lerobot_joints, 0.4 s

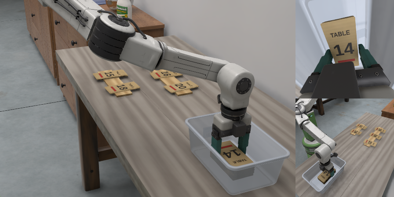R joints 80 76 -108 75 80 -69 91, 728 -452 835, 0 0 -100, -100 3 0, 76. Torso joints 486. Base. Camera 113 -1283 1498, 36 82 -44, 92 -40 0
{"j1.pos": 80.4, "j2.pos": 75.8, "j3.pos": -108.4, "j4.pos": 75.4, "j5.pos": 80.1, "j6.pos": -68.9, "j7.pos": 90.7, "grip.pos": 80, "t1.pos": 485.6, "forward.pos": 0.0, "left.pos": 0.0, "turn_left.pos": 0.0}

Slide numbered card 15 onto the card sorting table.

{"j1.pos": 82.4, "j2.pos": 79.7, "j3.pos": -107.7, "j4.pos": 81.2, "j5.pos": 82.1, "j6.pos": -71.0, "j7.pos": 93.3, "grip.pos": 80, "t1.pos": 485.2, "forward.pos": 0.0, "left.pos": -0.1, "turn_left.pos": 0.0}
